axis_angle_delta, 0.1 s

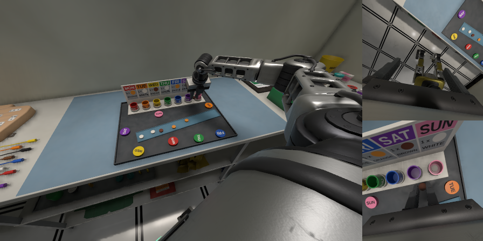R 510 -438 78, 31 -12 -94, -36 -93 0, 19. L 305 154 373, 0 0 -100, 0 -100 0, 110. Base. Head -37 46. Camera 105 -48 460, 56 -42 -72, -60 -80 0

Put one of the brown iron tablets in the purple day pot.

right position: 3.5 0.0 -0.1; rotation: -0.71 -0.68 -0.19 0.2; gripper: 1.7
base: 0.0 0.0 0.0
head: 0.1 0.0
